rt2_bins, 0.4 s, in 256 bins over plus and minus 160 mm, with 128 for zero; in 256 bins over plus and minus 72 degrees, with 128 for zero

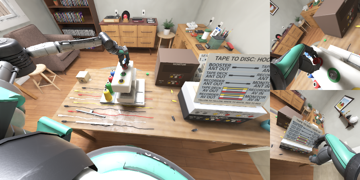R 314 -398 545, 14 0 -99, 99 0 14, 44, tips 16 17 125, 24 76 125, 6 76 125, -10 40 66, -21 39 59. L 581 289 263, 0 1 -100, -98 22 1, 26, tips 15 -25 124, 24 -66 126, 6 -67 125, -10 -40 65, -21 -39 59. Base. Head 20 48. Camera 94 27 642, 59 23 -77, 34 -94 -2

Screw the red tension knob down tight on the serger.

0 128 128 128 128 128 128 138 128 128 128 128 128 128 128 128 128 128 128 128 128 128 128 129 128 128 128 128 138 232 128 123 127 128 130 128 128 130 127 128 127 127 128 128 127 128 128 128 128 128
